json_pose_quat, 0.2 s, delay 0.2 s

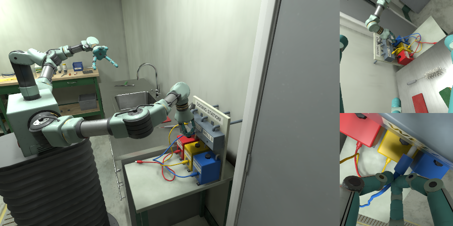R 611 -386 1075, 17 -4 -98, -25 -97 0, 0, tips 0 -13 145, 4 5 142, -2 2 146. L 445 196 1391, 2 -93 -38, -89 16 -43, 142, tips 0 82 147, 71 -41 147, -71 -41 147. Base. Camera 51 -1006 1580, 54 73 -42, 80 -60 -2
{"right": {"position": [0.611, -0.386, 1.075], "rotation": [0.011, 0.988, -0.124, 0.090], "gripper": 0.000, "thumb": [0.000, -0.013, 0.145], "index": [0.004, 0.005, 0.142], "middle": [-0.002, 0.002, 0.146]}, "left": {"position": [0.445, 0.196, 1.391], "rotation": [0.283, 0.435, -0.706, 0.481], "gripper": 0.142, "thumb": [0.000, 0.082, 0.147], "index": [0.071, -0.041, 0.147], "middle": [-0.071, -0.041, 0.147]}, "base": [0.000, 0.000, 0.000]}

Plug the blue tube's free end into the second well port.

{"right": {"position": [0.618, -0.390, 1.077], "rotation": [0.012, 0.991, -0.102, 0.083], "gripper": 0.030, "thumb": [0.000, 0.014, 0.127], "index": [-0.018, -0.010, 0.121], "middle": [0.031, -0.018, 0.112]}, "left": {"position": [0.445, 0.197, 1.391]}}
